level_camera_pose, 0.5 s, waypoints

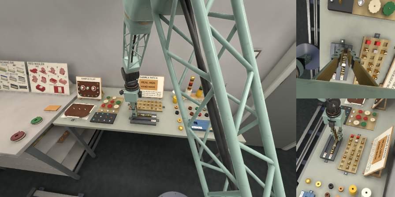R -103 609 544, 0 100 0, 11 0 99, 16. Camera 660, 0 65 76, 100 0 0
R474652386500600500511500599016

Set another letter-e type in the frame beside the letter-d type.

R474652386500600500510500599027
